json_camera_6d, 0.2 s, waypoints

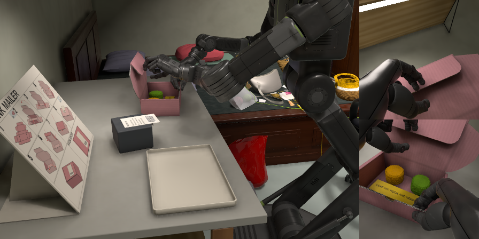R 3 -135 1514, -2 100 -2, -100 -2 3, 0, tips 15 42 124, 22 53 125, 7 53 125, -10 43 56, -22 42 51. L -116 -188 1407, -78 32 54, 54 78 32, 27, tips 15 -25 125, 24 -69 126, 6 -65 124, -10 -40 66, -21 -39 59. Base. Camera 1333, -3 -92 -40
{"right": {"position": [0.003, -0.135, 1.514], "rotation": [-0.026, -0.024, -0.999, -0.999, -0.018, 0.027], "gripper": 0.000, "thumb": [0.015, 0.042, 0.124], "index": [0.022, 0.053, 0.125], "middle": [0.007, 0.053, 0.125], "ring": [-0.010, 0.043, 0.056], "little": [-0.022, 0.042, 0.051]}, "left": {"position": [-0.116, -0.188, 1.407], "rotation": [0.319, -0.537, 0.781, 0.539, 0.780, 0.317], "gripper": 0.027, "thumb": [0.015, -0.025, 0.125], "index": [0.024, -0.069, 0.126], "middle": [0.006, -0.065, 0.124], "ring": [-0.010, -0.040, 0.066], "little": [-0.021, -0.039, 0.059]}, "base": [0.000, 0.000, 0.000]}

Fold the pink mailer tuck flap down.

{"right": {"position": [0.008, -0.125, 1.518], "rotation": [-0.038, -0.026, -0.999, -0.999, 0.002, 0.038], "gripper": 0.000, "thumb": [0.019, 0.076, 0.105], "index": [0.020, 0.036, 0.117], "middle": [0.004, 0.036, 0.115], "ring": [-0.010, 0.043, 0.055], "little": [-0.022, 0.042, 0.051]}, "left": {"position": [-0.077, -0.191, 1.404], "rotation": [0.307, -0.549, 0.777, 0.589, 0.751, 0.298], "gripper": 0.027, "thumb": [0.015, -0.025, 0.125], "index": [0.024, -0.069, 0.126], "middle": [0.006, -0.065, 0.125], "ring": [-0.010, -0.040, 0.065], "little": [-0.021, -0.039, 0.059]}, "base": [0.000, 0.000, 0.000]}
